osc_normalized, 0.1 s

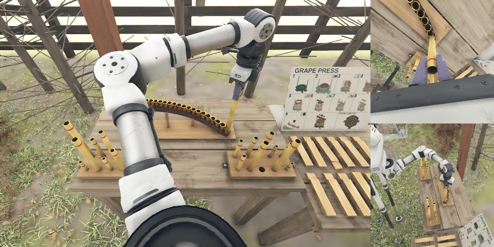R 726 -187 239, 0 0 -100, 81 -59 1, 19. Base. Head 0 49. Camera 248 0 630, 66 0 -75, 0 -100 0

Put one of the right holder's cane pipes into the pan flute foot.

[0.000, 0.000, 0.000, 0.000, 0.000, 0.000, 0.30, 0.000, 0.000, 0.000, 0.000, 0.000]
